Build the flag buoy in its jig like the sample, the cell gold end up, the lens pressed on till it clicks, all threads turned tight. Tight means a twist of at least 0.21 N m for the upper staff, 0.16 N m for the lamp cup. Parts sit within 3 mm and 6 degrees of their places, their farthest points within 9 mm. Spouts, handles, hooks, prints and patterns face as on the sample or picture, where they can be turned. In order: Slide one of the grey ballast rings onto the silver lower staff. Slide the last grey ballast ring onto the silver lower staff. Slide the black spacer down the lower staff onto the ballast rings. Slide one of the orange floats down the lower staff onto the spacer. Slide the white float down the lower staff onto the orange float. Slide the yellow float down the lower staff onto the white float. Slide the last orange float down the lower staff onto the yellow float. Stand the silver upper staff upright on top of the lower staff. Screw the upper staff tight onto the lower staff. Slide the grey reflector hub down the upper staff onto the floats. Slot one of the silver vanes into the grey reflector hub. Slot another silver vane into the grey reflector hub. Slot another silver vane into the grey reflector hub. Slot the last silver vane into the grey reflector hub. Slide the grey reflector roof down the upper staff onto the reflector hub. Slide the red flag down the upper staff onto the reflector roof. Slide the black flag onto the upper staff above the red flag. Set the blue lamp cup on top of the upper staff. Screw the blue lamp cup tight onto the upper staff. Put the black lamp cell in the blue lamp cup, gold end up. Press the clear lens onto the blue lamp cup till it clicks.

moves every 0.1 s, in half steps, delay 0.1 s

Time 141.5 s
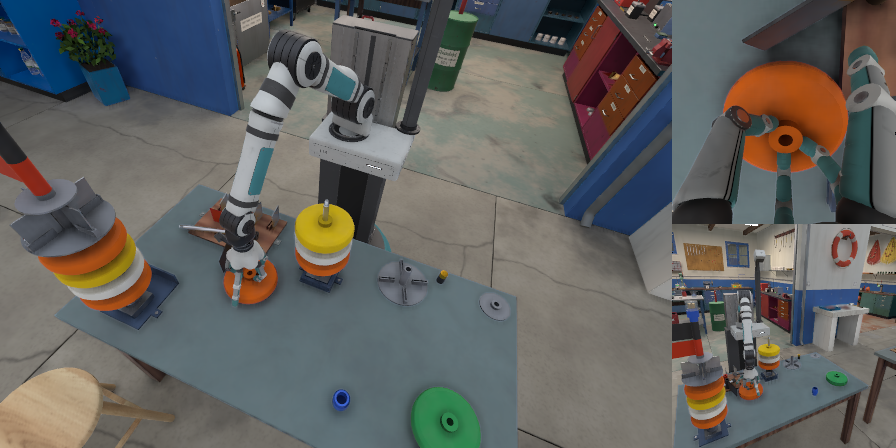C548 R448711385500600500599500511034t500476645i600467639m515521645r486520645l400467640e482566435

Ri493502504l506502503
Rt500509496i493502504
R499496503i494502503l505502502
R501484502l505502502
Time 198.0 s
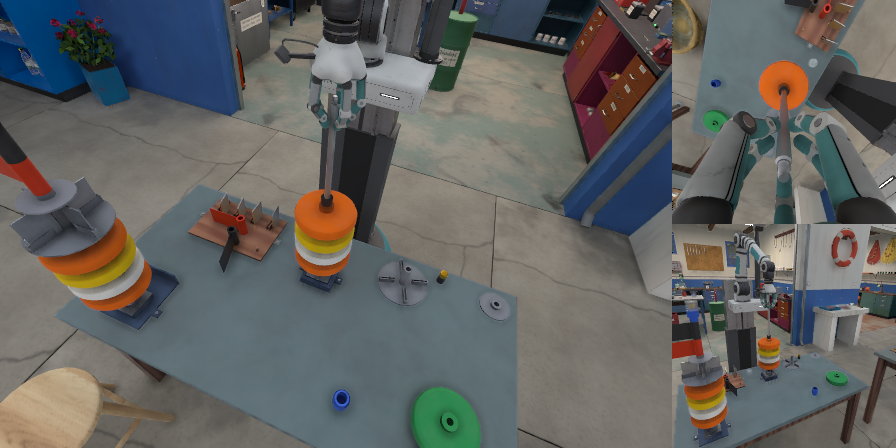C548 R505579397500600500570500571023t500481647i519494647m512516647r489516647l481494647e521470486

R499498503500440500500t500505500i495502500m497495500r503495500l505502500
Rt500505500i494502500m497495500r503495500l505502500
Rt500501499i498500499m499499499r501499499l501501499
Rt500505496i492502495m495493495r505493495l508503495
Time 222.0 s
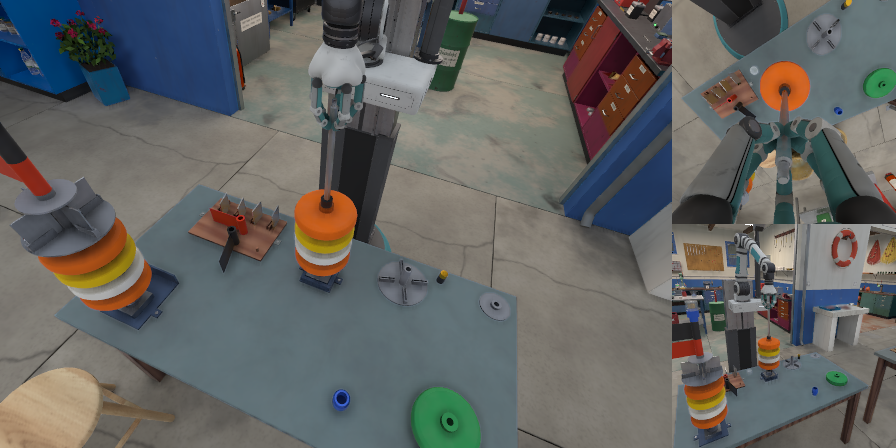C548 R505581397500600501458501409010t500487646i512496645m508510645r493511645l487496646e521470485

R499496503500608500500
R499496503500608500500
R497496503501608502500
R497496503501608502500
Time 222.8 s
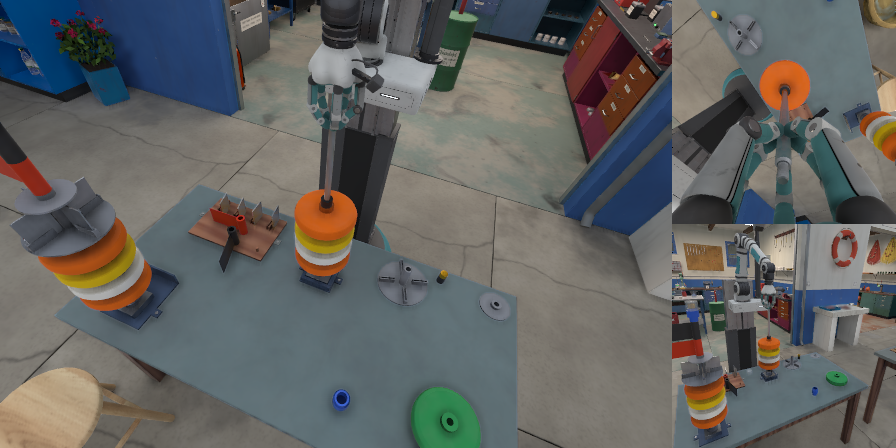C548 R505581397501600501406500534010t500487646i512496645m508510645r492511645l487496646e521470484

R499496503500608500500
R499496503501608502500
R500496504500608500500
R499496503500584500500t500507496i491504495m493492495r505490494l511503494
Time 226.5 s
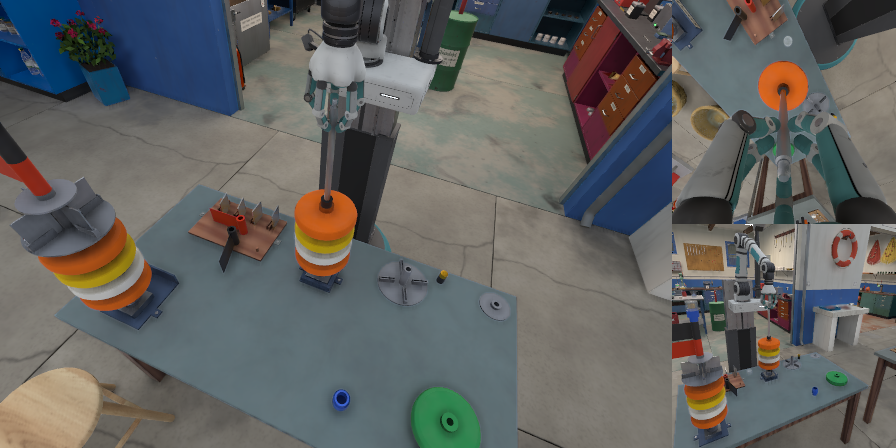C548 R505581397501600500598499479026t500479646i520494647m512517647r488517647l480494646e521470485

R499498503500406500500t500505500i495501500m497496500r503495500l504501500
R499498503497446499500t500505500i495502500m497495500r503495500l505501500
Rt500505500i495502500m497495500r503495500l505501500
R497498503500498500500t500501500i495502500
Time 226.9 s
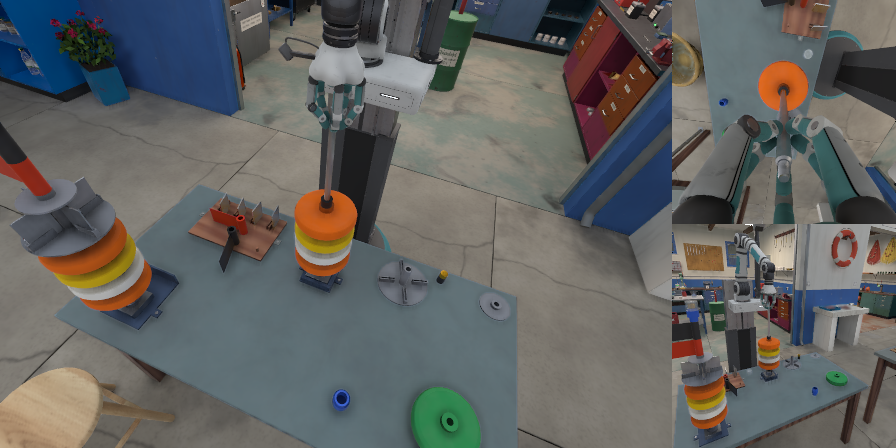C548 R505581397500600500591500541015t500485647i515495647m509513647r491513647l485495647e521470485

Rt500504497i494502496m496494496r505494496l506502496
Rt500510494i486504491m491488490r510487490l514505491
R499500503500514500500t500516490i479507484m486481484r514481483l522507484
R497498503500552500500t500524483i469510474m481474473r520473472l531510474
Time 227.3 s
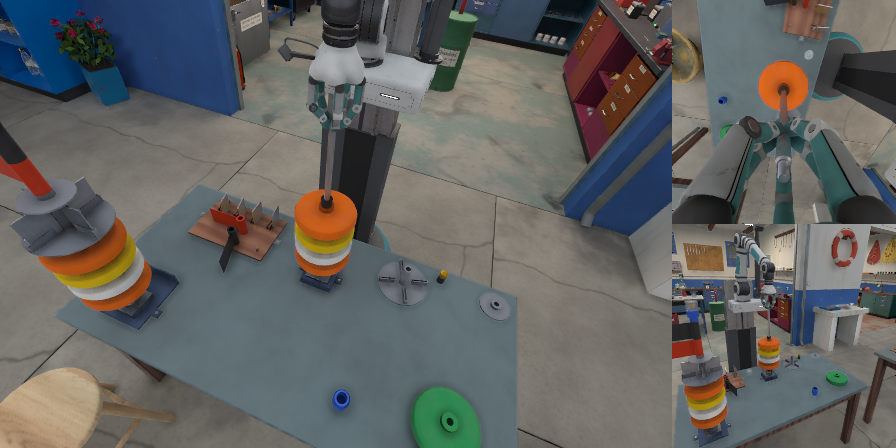C548 R505581397500600500591499542011t500486646i513496647m508510647r492511647l487496646e521470485

R497496503500588500500t500524482i468511472m480473472r520472471l532510473
R499496503500604500500t500522485i471510476m481475476r518475475l529509477
R499496503500608500500t500524482i468511472m479473471r520472470l532510472
R497496503500608500500t500527479i465512467m477470466r522469465l536511467
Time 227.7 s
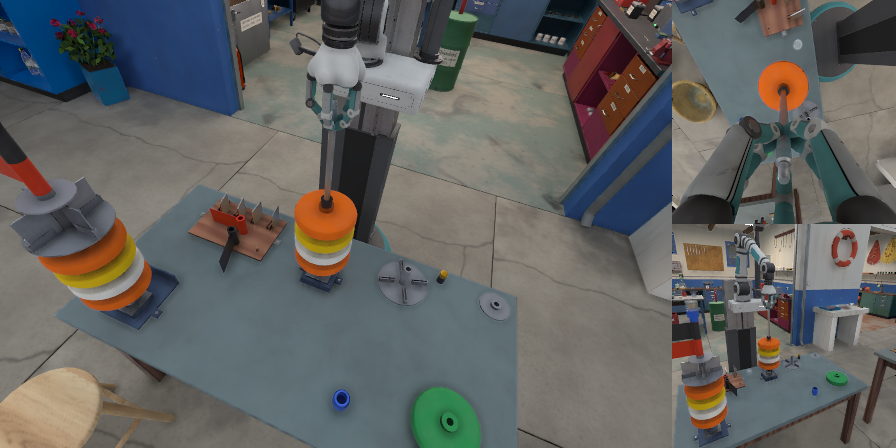C548 R505581397501600500599499489009t500487645i512496646m507510646r493510646l488496645e521470485

R497496503500608500500t500529477i463512464m476468463r523467462l537512464
R499496503500606500500
R499496503501606502500t500528478
R497496503501608502500
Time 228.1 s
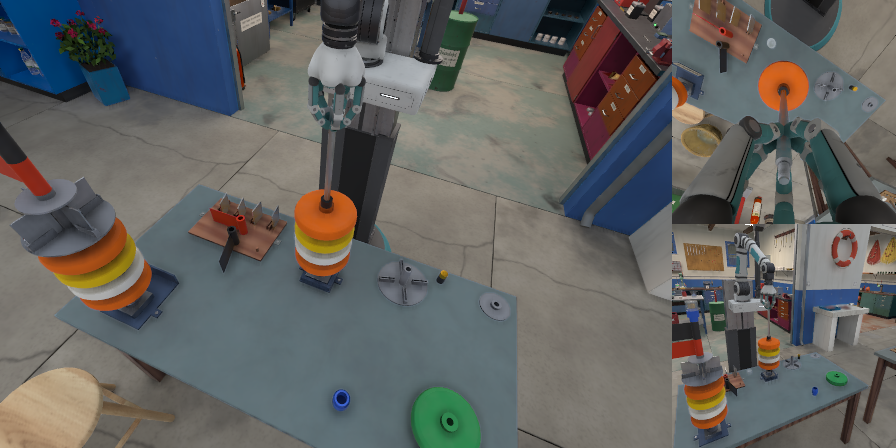C548 R505581397501600500563500422009t500487645i512496645m507510646r493510646l488496645e521470485

R497496503500608500500
R497496503500608500500
R499496503500608500500t500526480i466511469m478471468r521470467l534510469
R499496503500606500500t500527480i465512468m477470467r522469466l535511468
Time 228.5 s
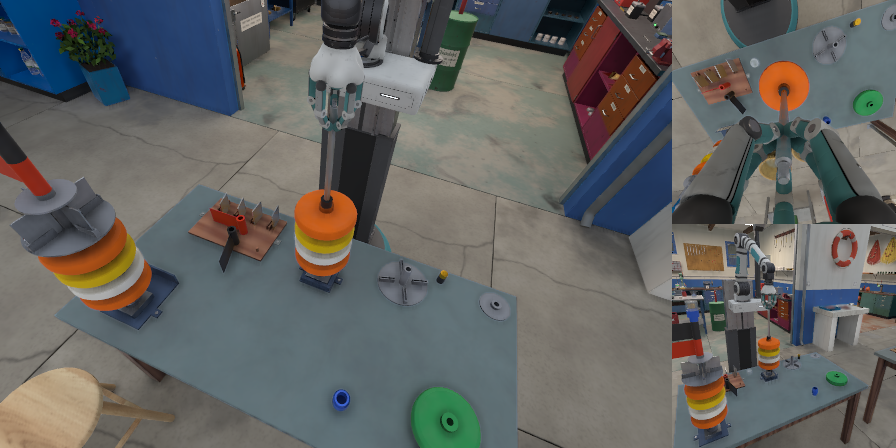C548 R505581397500600500489500401009t500487645i512496645m507510646r493510646l488496645e521470485

R497496503500594500500t500522485i471510476m481475475r518474474l529509476
R497496503500556500500t500521486i472510478m482476477r517475476l528508478
Rt500521485i471510477m481476476r518474475l529508477
Rt500524482i468511472m479473471r520471470l532509472
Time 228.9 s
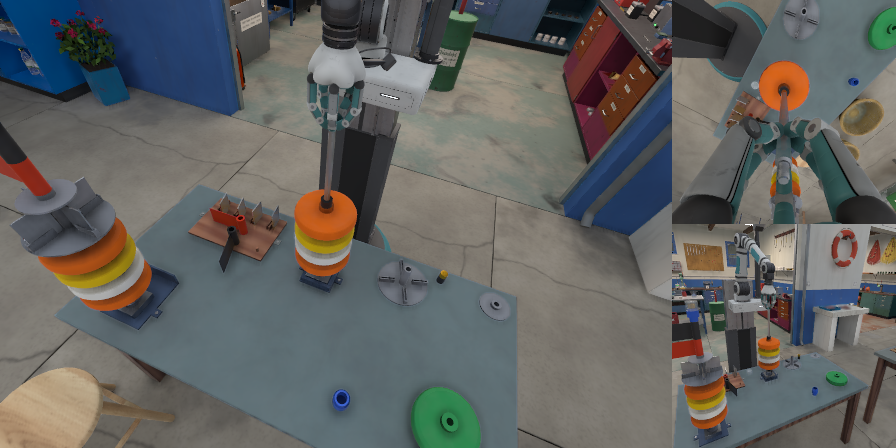C548 R505581397500600500433500426009t500487645i512496646m508510646r493510646l488496645e521470485

Rt500527479i465512467m477470466r522468466l536510468
R500496504500504500500t500530475i461513460m475467460r524466459l539511461
R500496504500512500500t500531475i461514460m474467459r524465458
R499494503500518500500
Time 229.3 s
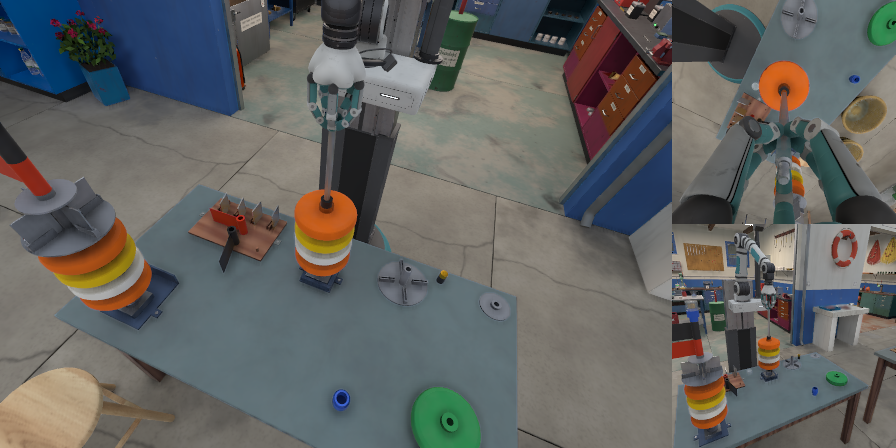C548 R505582397500600500431500428009t500487645i512496645m508509646r493510646l488496645e521470485

R497494503500522500500
R497494503500522500500
R497494503500522500500
R499494503500522500500
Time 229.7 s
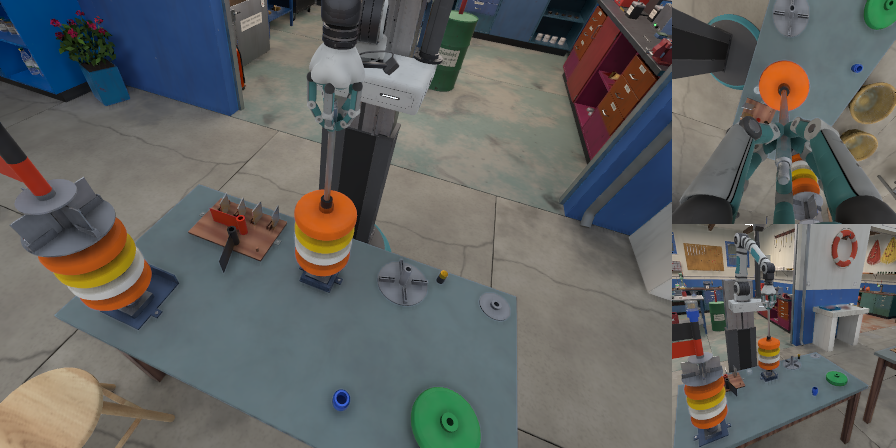C548 R505582397500600500421500439009t500487645i512496645m508509646r493510646l488496645e521470485

R500494504500522500500
R500494504500522500500
R498494505500522500500
R497494503500522500500
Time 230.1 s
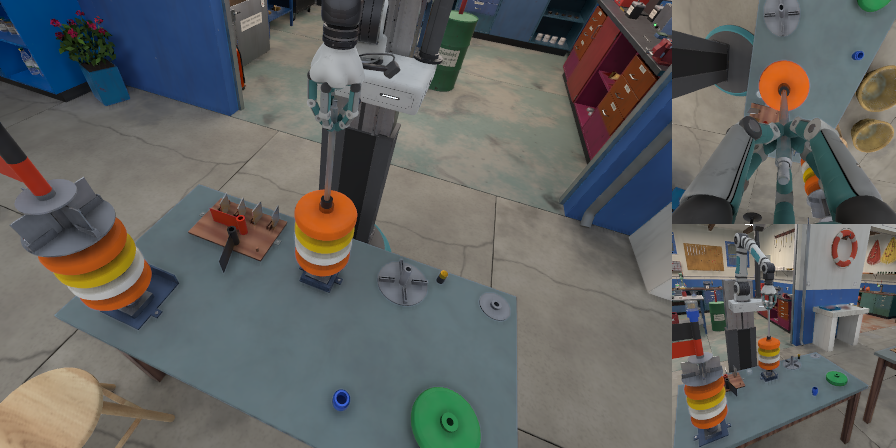C548 R505582397500600500412500452009t500487645i511495645m508509646r494510646l488497645e521470485

R497494503500522500500r522464458l540509461
R499494503500524500500
R500494504500524500500
R499494503500522500500i462516460m471469459l540507461
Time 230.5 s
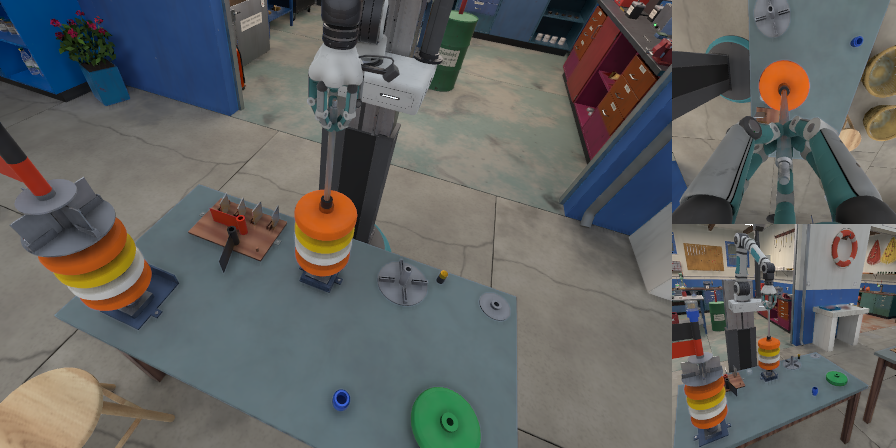C548 R505582397500600500406500467009t500488645i511494645m510508646r495511645l488498645e521470485

R499494503500522500500
R499494503500522500500i462518459r519462458l540506461
R497494503500522500500
R497494503500522500500m469470458l540505461
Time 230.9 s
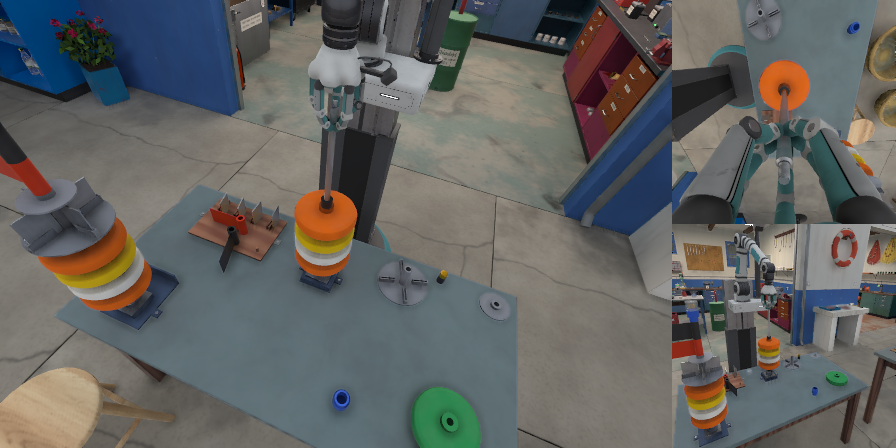C548 R505582397500600500401500484009t500487645i511494645m510508646r495511645l488498645e521470485

R499494503500522500500
R499494503500522500500
R499494503500522500500
R499494503500524500500t501531475i462519459m469471458r518462458l541504461
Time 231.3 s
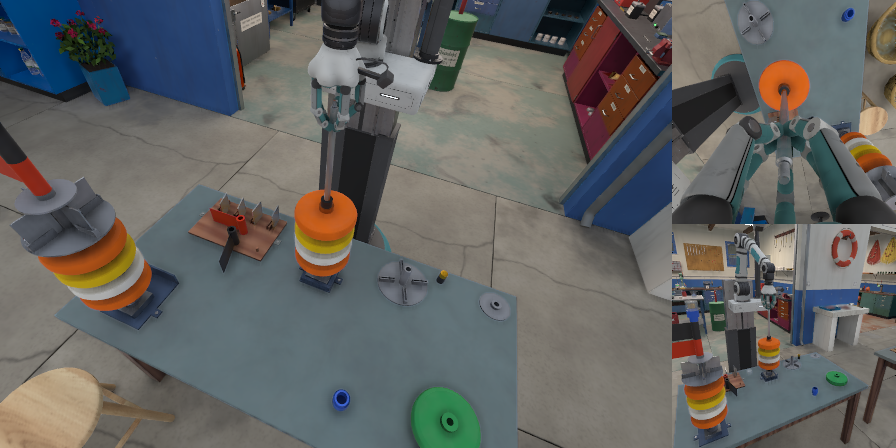C548 R505582397500600500400500498009t500487645i511494645m510508646r495511645l488497645e521470485

R499494503500524500500
R497494503500520500500
hold
R499494503500504500500t501531475i463520459m468471458r518462458l541503461
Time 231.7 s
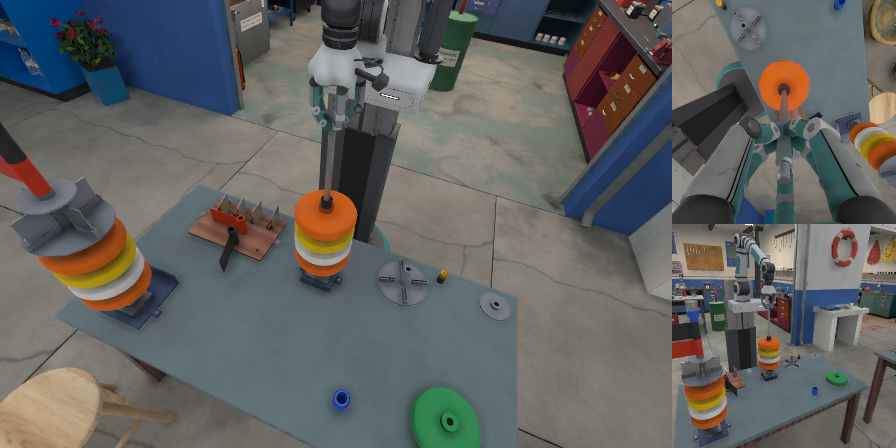C548 R505582397500600500401500512009t500487645i511494645m509508645r495511645l488497645e521470485

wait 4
R498492505t501531475r518461458l541502461
R498490505t501531475
R499490503t501531475
Rt501531474i463521459m468471458
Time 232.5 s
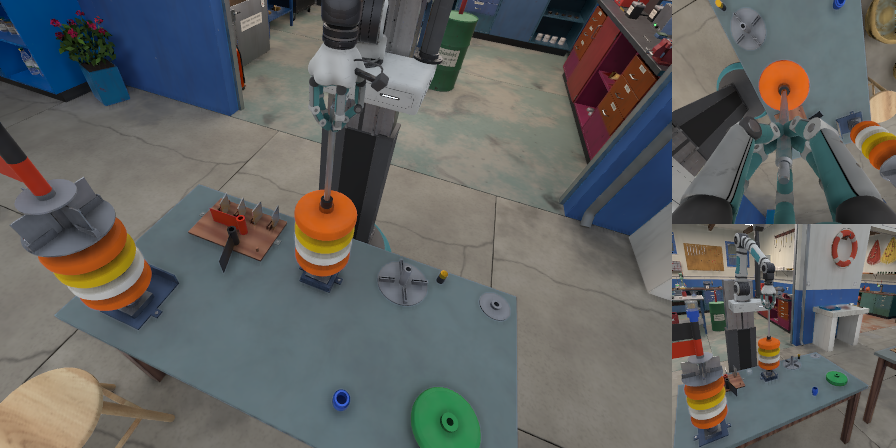C548 R505582397500600500401500513008t500487645i512495645m509509646r494510646l488497645e521470485

Rt501531474l542502460
Rt501531474m468472458l542501460
R499490503500508500500t502531474r517461457
R499490503500516500500t502531474
R499490503500522500500t502531474
R497490503500524500500t502531474
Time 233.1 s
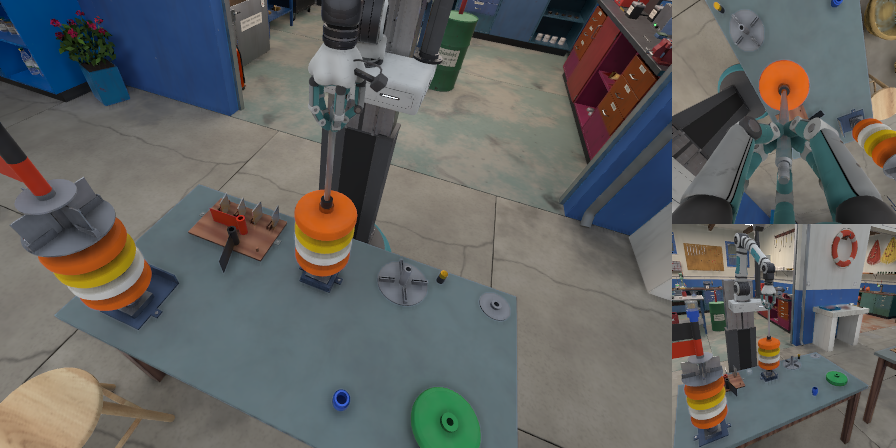C548 R505582397500600500402500517008t500487645i512495645m508509646r494510646l488496645e521470485

R498490505500518500500t502530475i464520460r519461457l538511462
Ri470515468m475471462l535525460
Rt500531475i473500474m491465467r530468458l535528460
R499492503t500528477i477495479m501468476r536482466l535525461
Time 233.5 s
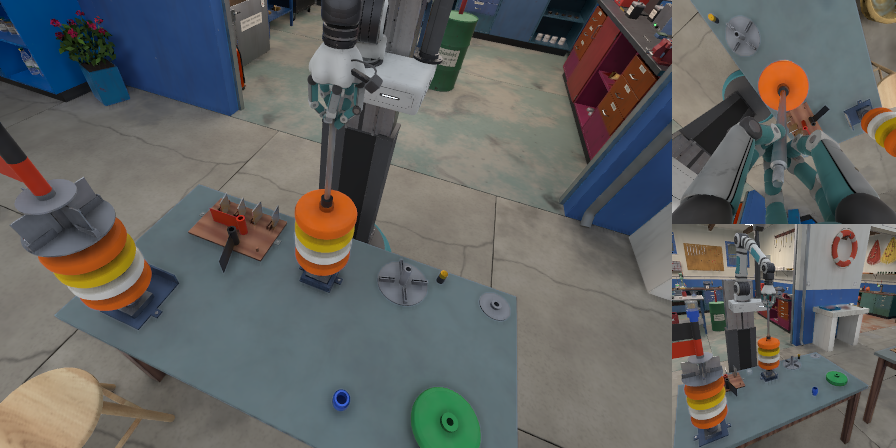C548 R505581397500600501404500528017t500490644i499513634m484510635r481494640l491488644e521470485

Rt500495503i517488513m521505512r506514506l496502503
Rt500491503i520487512m522508511r503517506l492501502
Rt500491502i522485511m522510510r502518505l491501502
Rt500494500i516487505m513508504r499511502l494502500
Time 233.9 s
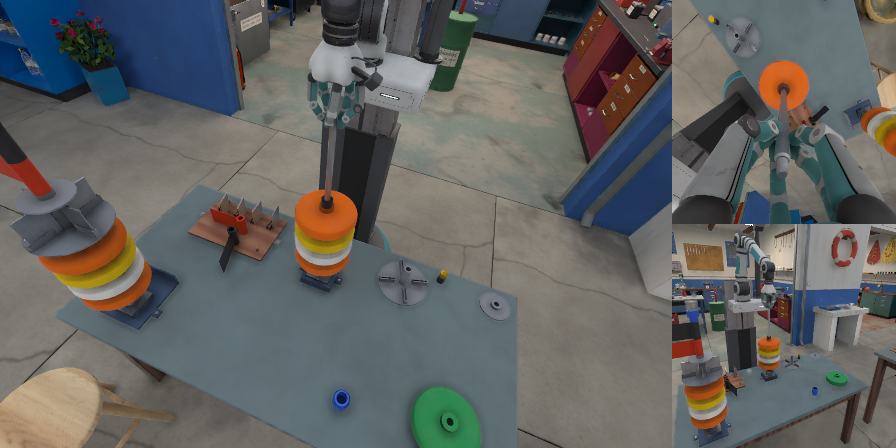C548 R505580397500600500404500529016t500483647i514504645m501515645r485507646l486489646e521470485

Rt500497500i506490502m510501501r502508501l496504500
Ri499495500m506498500
hold
Ri497501499l499501500
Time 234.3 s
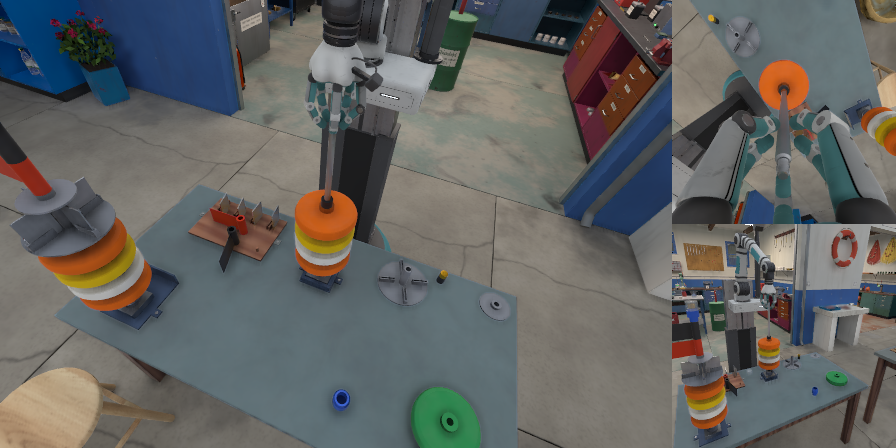C548 R505581397500600501404500529027t500479647i522493647m512517647r487517647l481493646e521470485

hold
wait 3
R497500503
R497502503
hold
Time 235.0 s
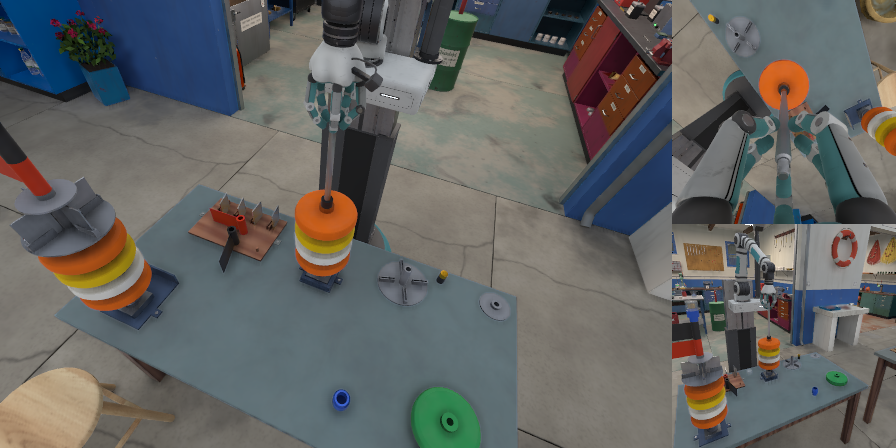C548 R505581397500600501404500529027t500479647i520493647m513517647r487517647l480493646e521470485

hold
Rt500501500r501499500
Rt500504500i496501500m498497500r503496500l503501500
Rt500506500i493502500m495494500r504495500l507502500
Rt500506500i495502500m497496500r504495500l504502500
Rt500506500i495502500m496495500r504495500l505502500
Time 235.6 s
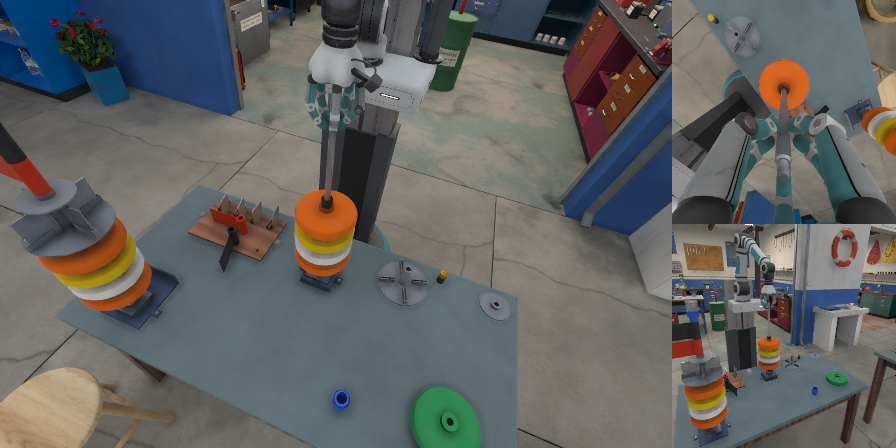C548 R505581397500600501404500529020t500482647i517494647m511515647r489514647l482494647e521470485

Rt500501500i495502500m497496500l505502500
Rt500513492i482506489m489485489r511485488l517506489
Rt500524483i469509475m482475475r519474474l530509476
Rt500525481i467510471m480473471r520473471l531510472
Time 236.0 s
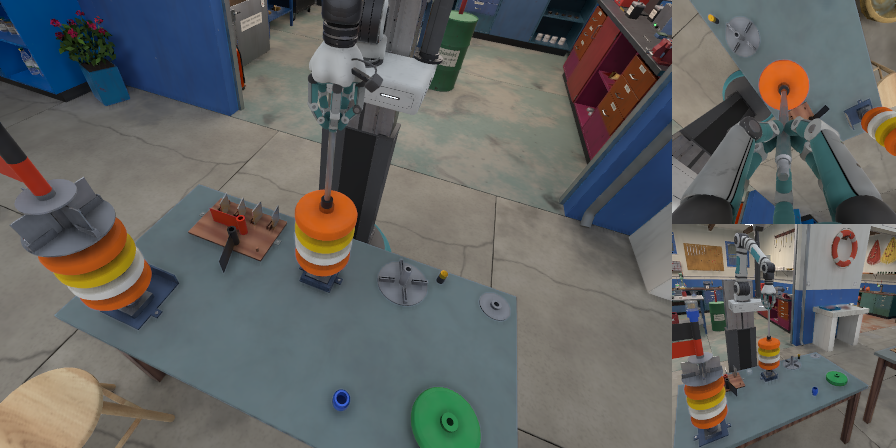C548 R505581397500600501404500529011t500485647i514496647m508511647r492510647l487496647e521470485

Rm481474473
Rt500527479i464511466m479471468r521470467l534511468
R499496503t500530477i462511462m477469464r523468463l537511464
Rt500530476i461511461m477468462r523468461l538512463
Rt500531475i461512460m477467461r524467460l538512462
Ri460512458m477467460r524467459l539512460
hold
R499494503
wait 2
R499492503500508500500
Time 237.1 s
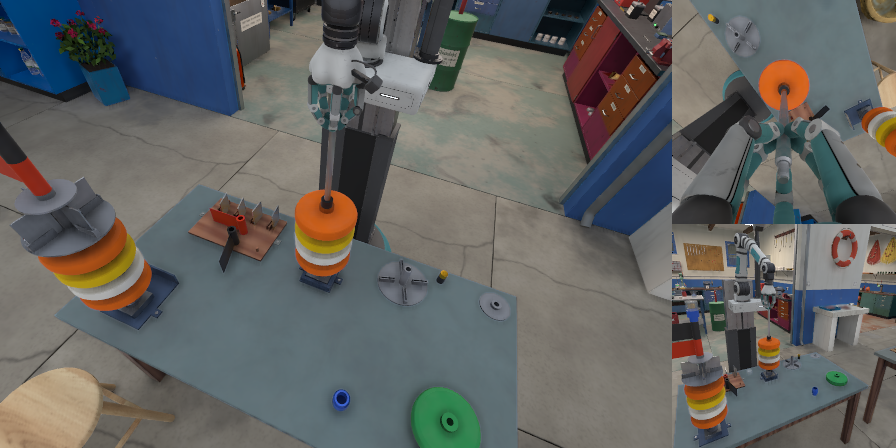C548 R505581397500600501404500529008t500487646i512497646m507510645r493509646l488496645e521470485

R499492503500516500500
R499494503500520500500
R497492503498522501500
R497492503498522501500i460512458r522466460l539510461
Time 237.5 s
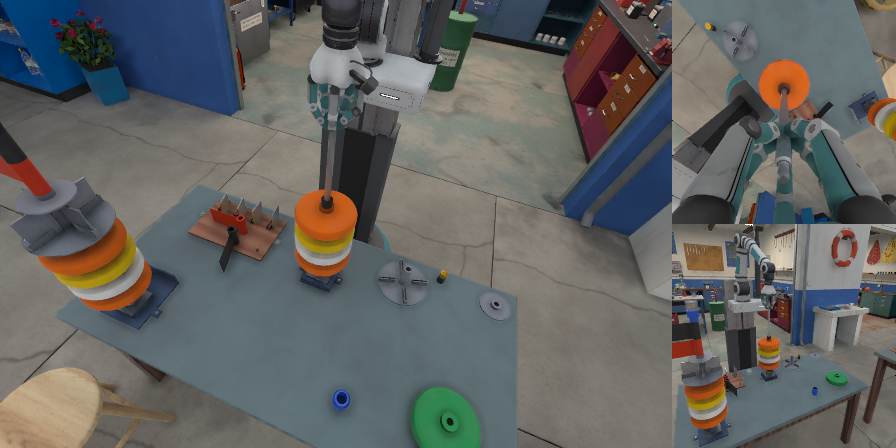C548 R505581397500600501409500541008t500487646i512496646m508509645r495510645l488498645e521470485

R499492503500522500500
R499492503500522500500m475468460l539508461
R499492503500522500500
R499492503500520500500m474469460r520465460l539506461
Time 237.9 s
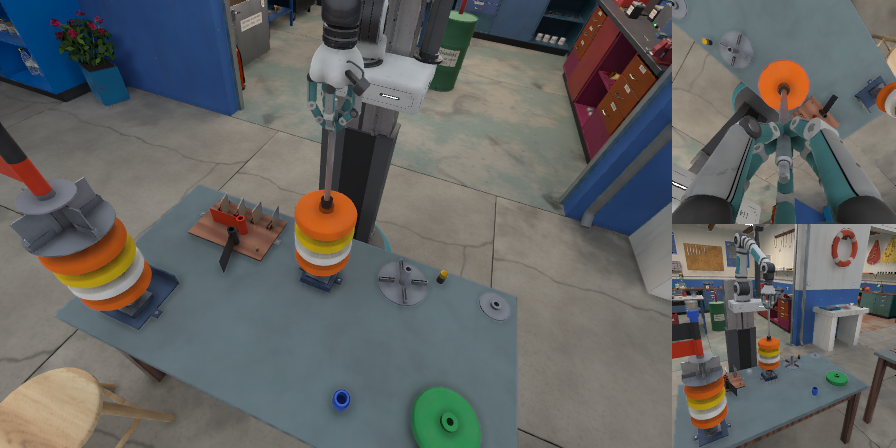C548 R505581397500600500415500553008t500487646i512494646m509508645r496510645l488498645e521470485

R499492503500520500500
Ri460516457m473470460r519464461l540504462
hold
R499492503500502500500
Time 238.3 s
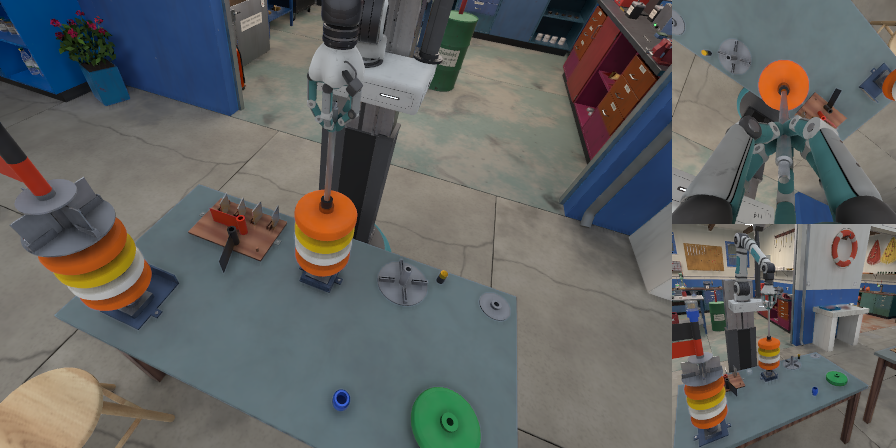C548 R505581397500600500422500562008t500487646i512493646m510508645r496511645l488499645e521470485

Ri461517457m472471460r518464461l540502462
hold
R499492503500502500500
R500492504500510500500i461518456m471471460r517464461l540501462
R498492505500518500500
R497492503500522500500t501531475r516463461l540500462
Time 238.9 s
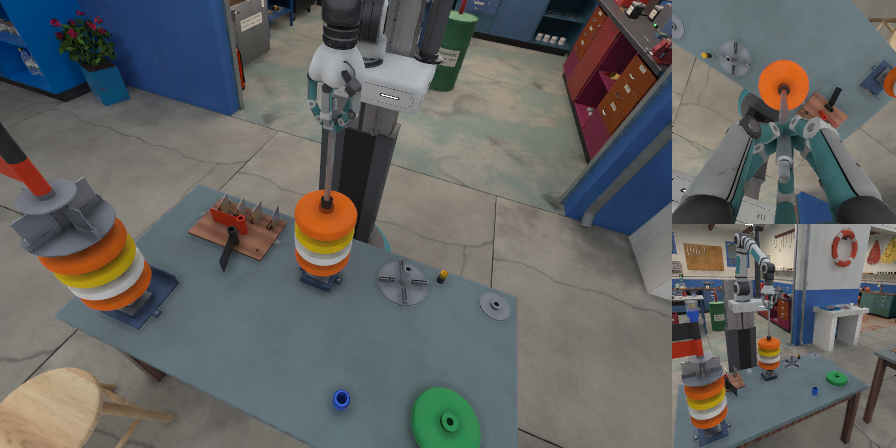C548 R505581397500600500425500567008t500487646i512493646m510507645r496511645l488499645e521470485

R499492503500522500500
R499492503500514500500t501531474i462520456m470472460l541499462
hold
Rt501531475i463521457l542497462
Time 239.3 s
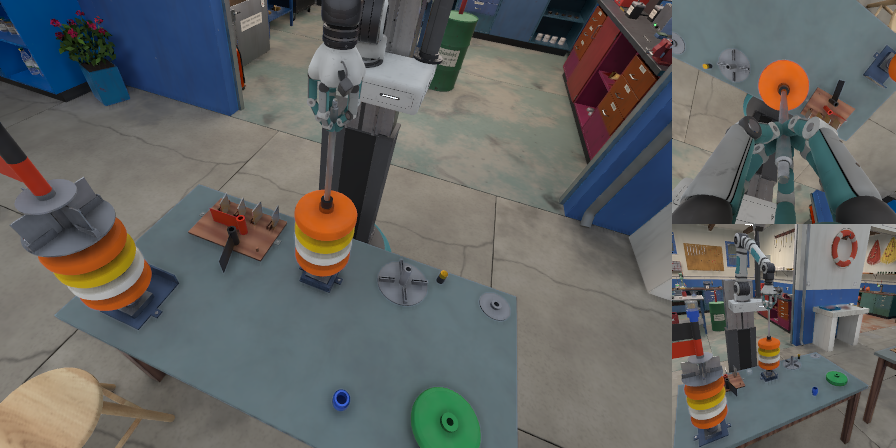C548 R505582397500600500432500573008t500487646i511493645m510507645r496511645l488499645e521470485

R499492503500502500500t501531475m469473461r515462462l542496462
R499492503500504500500t501531475i463522457
R499492503500510500500t501531474r514462461l542495461
R499492503500518500500t501531474r514461461
R499492503500522500500t502531475i463523456m468474461l542494461
R499492503500522500500t502531475r513461461l542493461
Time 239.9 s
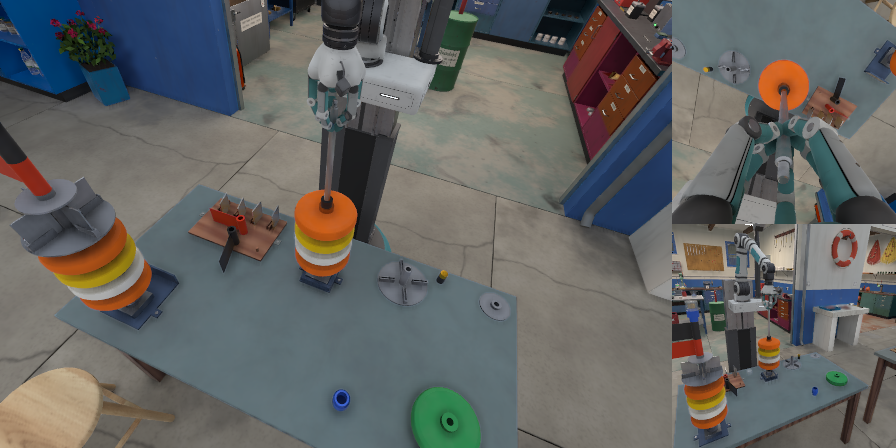C548 R505582397500600501436500577008t500487645i511493645m510507645r497511645l488499645e521470484

R500492504500516500500t502531475
Rt502531475i463524456l543492461
Rt502531475i464524456m467475461r512460461l543491461
R497492503t502531475i464525456l543490460
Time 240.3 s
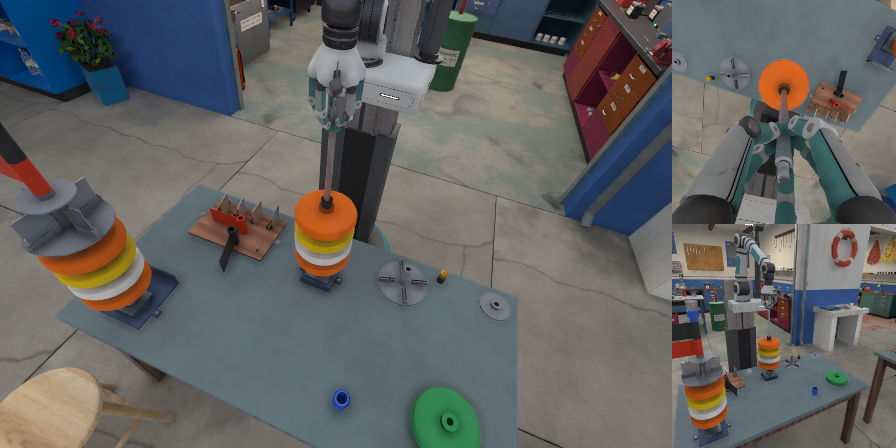C548 R505582397500600501444500583008t500487645i511493645m510507645r496511645l488499645e521470485

R497492503500504500500t502531475
R499492503500512500500t502531475l543489460
R499492503500520500500t502531475m467476461l543488460
R499492503500524500500t502531475i464526456m466476461r511459461
R499492503500522500500t502531474r511459460l544487459
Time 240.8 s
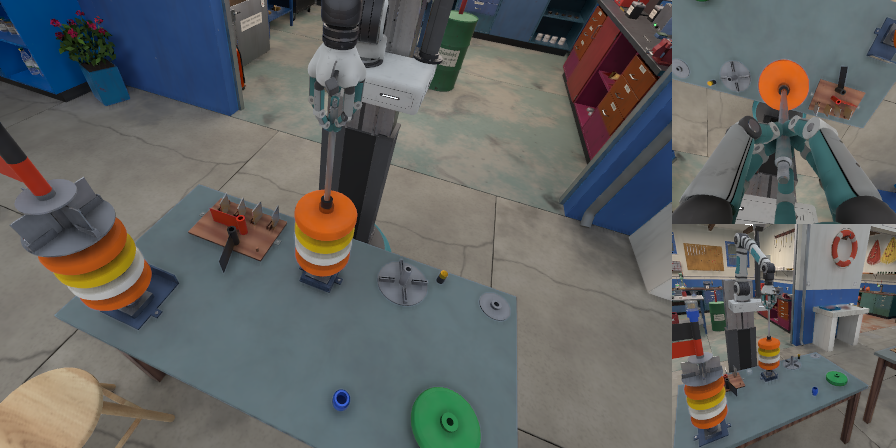C548 R505582397500600501451499587008t500487645i511493645m509507645r496511645l488499645e521470484

R499492503500516500500t502531475l544486460
Rt502532474i465526456l544485460
Rt502532474i465527455r510458460l544484459
Rt502531474m466477461
Rt503531475m465477461
R500492504498512501500t503531474i465528456
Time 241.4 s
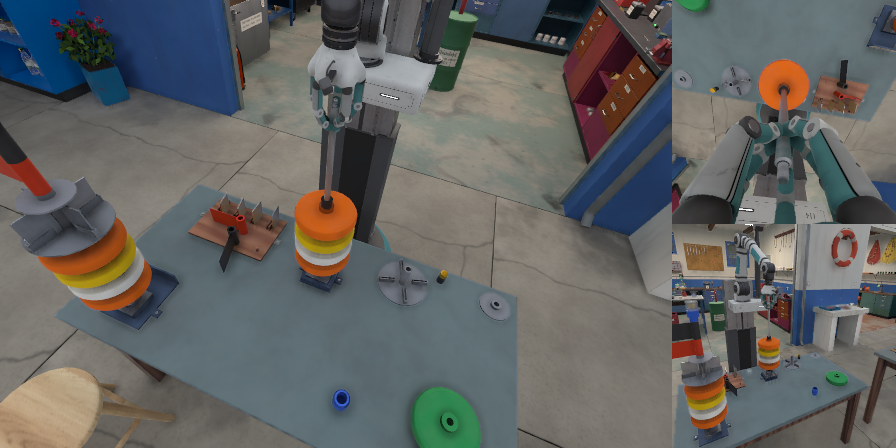C548 R505582397500600501458499591008t500487645i511494645m509507645r496511645l487499645e521470484

R500492504498520501500t503532474i465526456
R499492503500524500500t503532474i465525457l545485459
R497494503500522500500t500531475i467497470m488467467r527476464l533519464
R498498505500514500500t500530477i478491484m503472482r535486471l531526467
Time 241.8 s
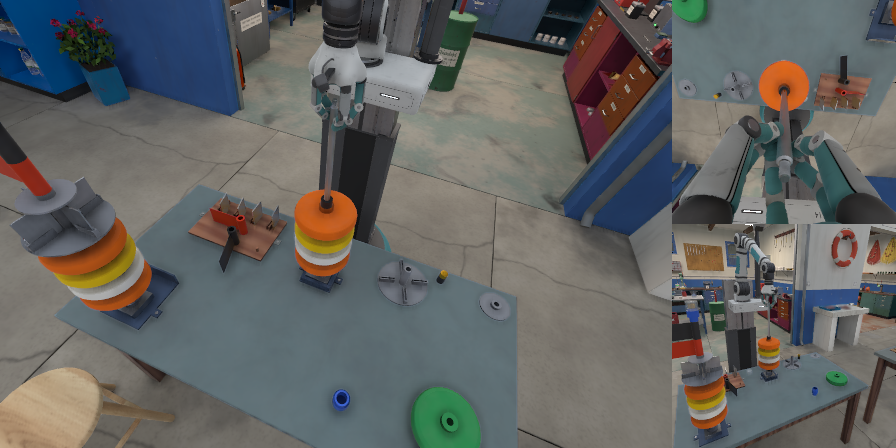C548 R505581397500600500467500595020t500486646i500516633m483509633r481492640l492486643e521470485

Rt500497501i512482513m525502513r513517506l492508503
Rt500505498i503485508m518495508r518508500l503510498
Rt500518488i483491491m505483493r528490484l520515484
R496502502t500532476i463500466m488470470r531473463l534518466
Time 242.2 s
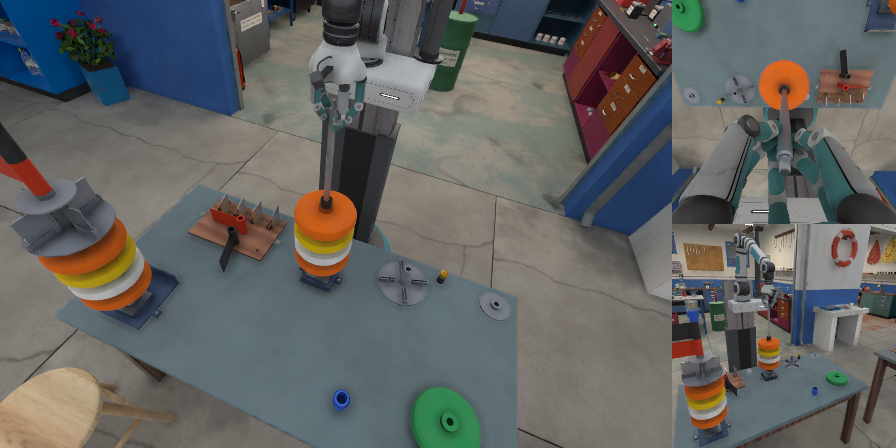C548 R505580397500600500473500596010t500483647i511508644m496508642r487504645l490492644e521470485

Rt500522486i473501479m490479482r520480479l523512481
Rt500502499i496499498m499497499r503499499l502502499
Rt500497501i501498501m502502501r499504501l497499501
Rt500497501i502498501m502503501r500504501l496499501
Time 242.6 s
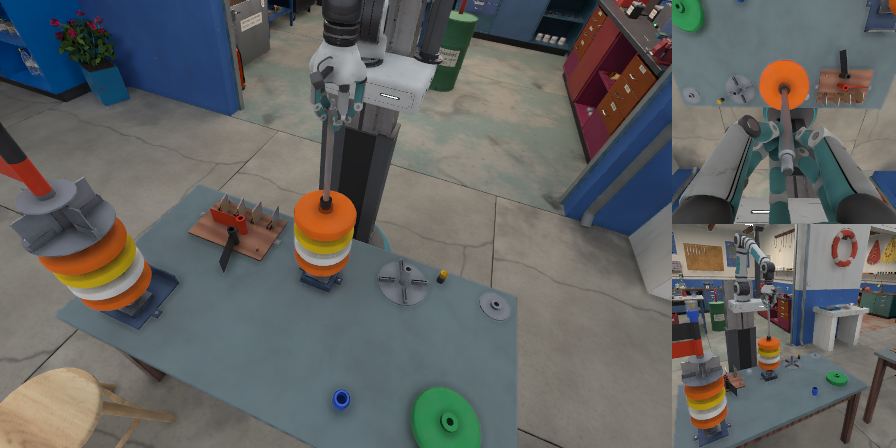C548 R505581397500600500473500596009t500485646i510510643m495507640r486502645l492493643e521470485

R496496502t500498500m503502501r501503500
R496484502t500499500i501498500m502502501l498500500
R498466501t500496500i504497500m504503501r499503500l496499500
R499446503i508494501m510507502r499507500l492500501
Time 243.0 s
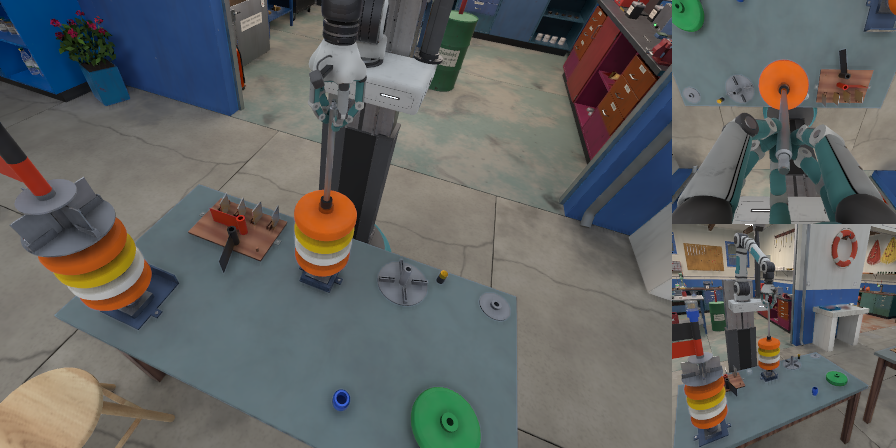C548 R505579397500600500473500596016t500481647i513508644m497511642r484506646l488491645e521470486

R499438503t500498500i507490503m511508503r502509501l491501502
R499438503i504490502m514504503r503508501l495502502
R499448503t500501499i502492501m508501502l499502501
R499462503m503498501r502502500
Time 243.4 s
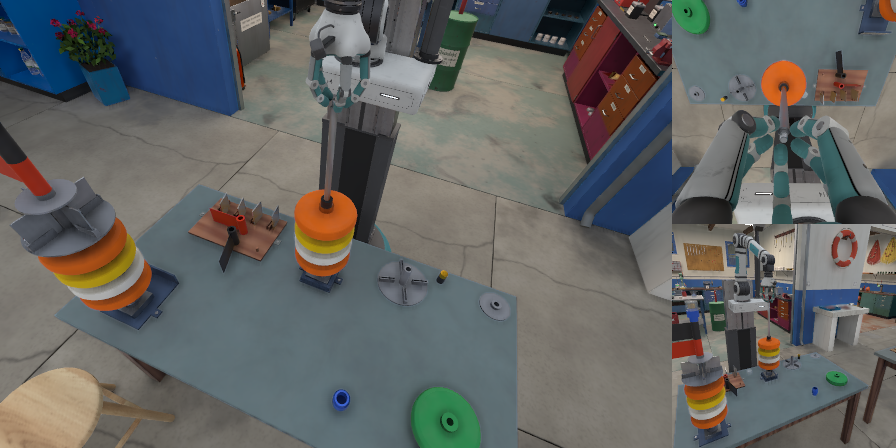C548 R505568397500600500473500596026t500478647i519499646m509519645r486514646l479492646e522469491

R497478503i501498501r501501500
R496490502i500499501
R498496501
R499498503
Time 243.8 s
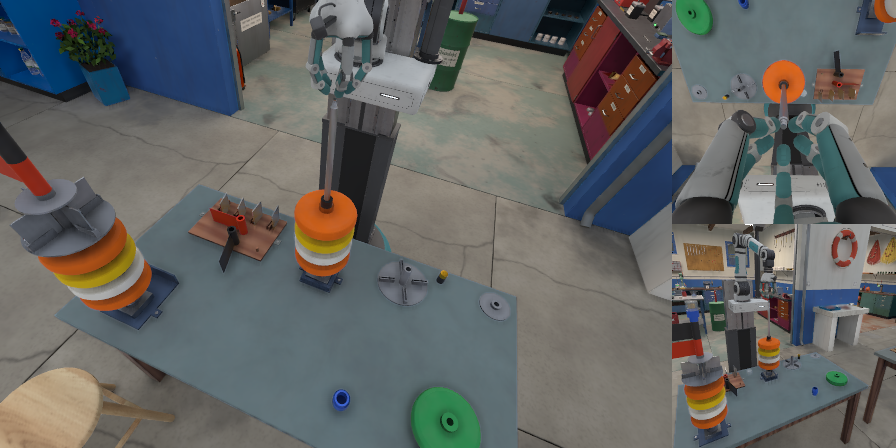C548 R505562397500600500473500596026t500479646i520494647m512517646r487516647l480493646e522469493

Rm501500500
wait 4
R498500501
R496502502
hold
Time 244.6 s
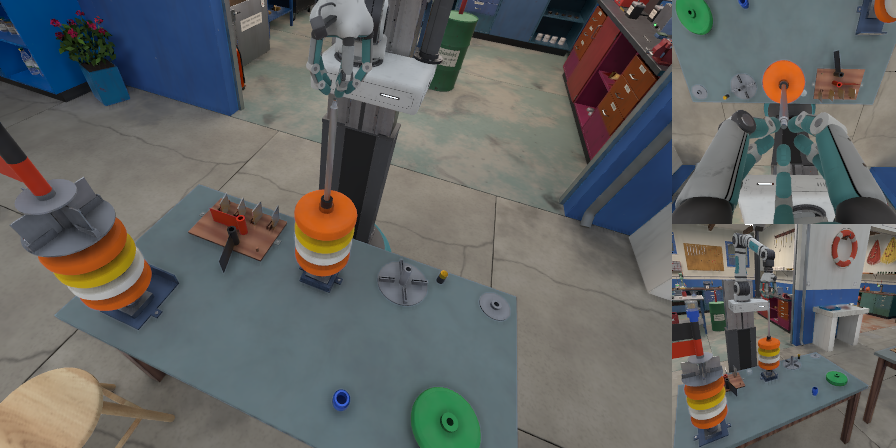C548 R505562397500600500473500596026t500479646i520494647m513517646r487516647l480493646e522469492

hold
R499498503
hold
Rt500493503i510496503m504506503r496506503l490497504
Rt500473507i534488506m516522506r484522506l469490507
Rt500453505i567478498m529541504r471541504l436479499
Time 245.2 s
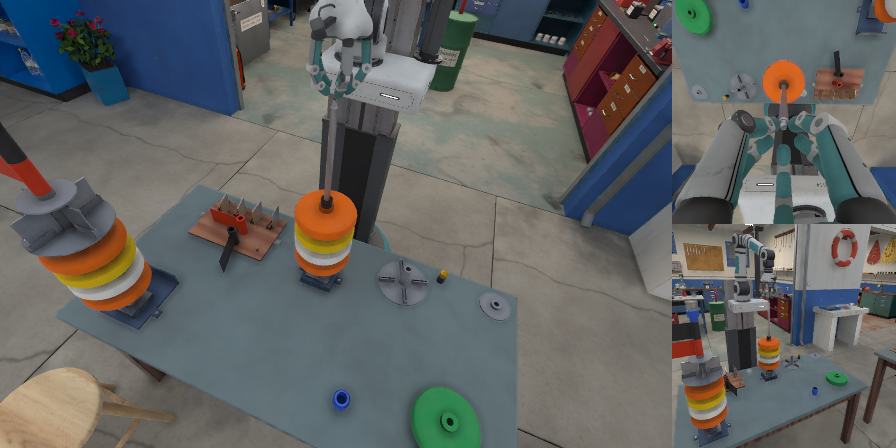C548 R505562397500600500473500596035t500474648i525492649m515520648r485520648l475492649e522469492

Rt500445498i579475481m534547498r466547498l423475483
Rt500458494i557482478m525535494r475536494l444482480
Rt500478494
Ri510496492l489497492
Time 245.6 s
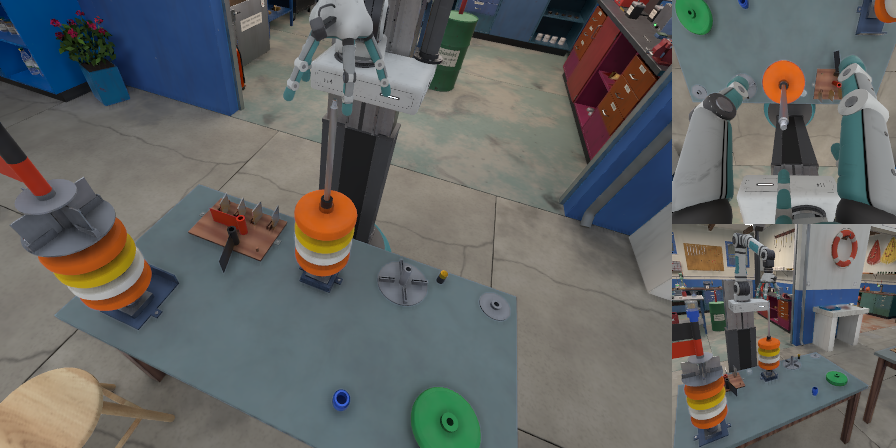C548 R505562397500600500473500596147t500418650i602467639m548566650r452565650l402468641e522469492

Ri505498496l491497493
R499500503t500503500i503499497m500500499r500500499
R506506504500498500500t500509500m498497500r502497500
R518518506500494500500t500512500m496494500r504494500
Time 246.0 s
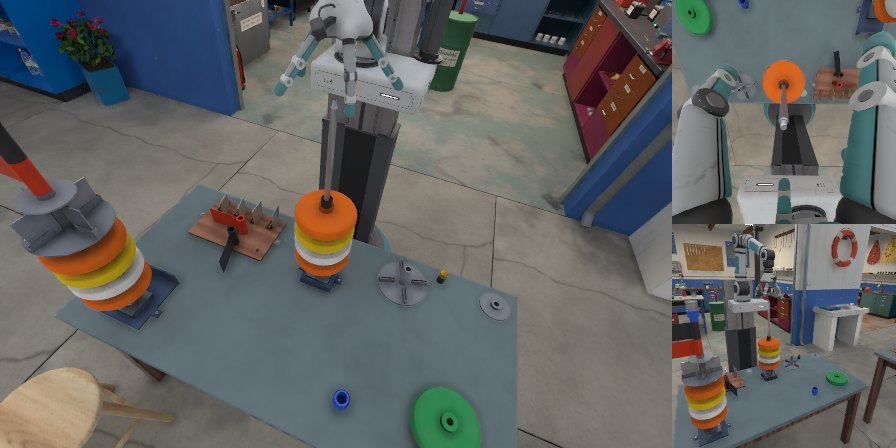C548 R505562397500600500473500596158t500411647i611464631m552572647r448572647l389464631e522469492

R537536511500488500500t500510500m495493500r505492500
R554556515500482500500t500507500m494492500r506492500
R566572518500476500500t500505499m494492499r506492499
R569580519499474498500t500504499m494491499r506492499
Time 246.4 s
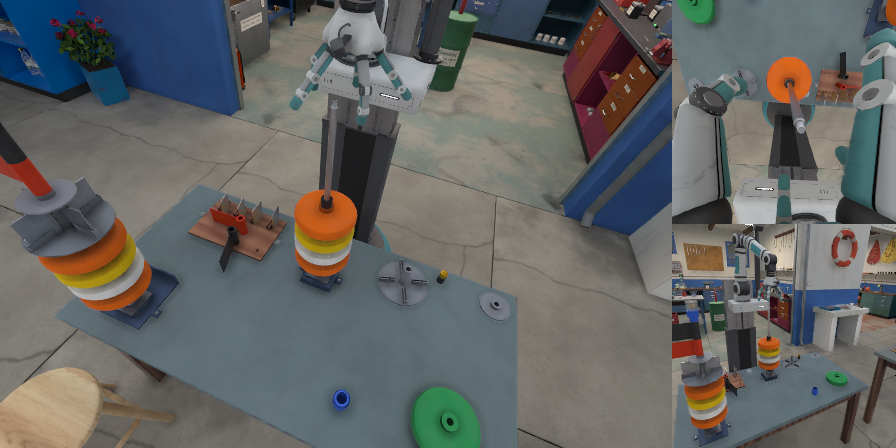C548 R514572399499600500463499593136t500426647i612464629m545562647r455562647l389464631e523469491

R563584517499474498500t500504500m494491500r506492500
R558590515499474498500t500506500m494491500r506492500
R552596511499472498500t500507500m493491500r506491500
R545598505499472498500t500508500m493491500r507491500
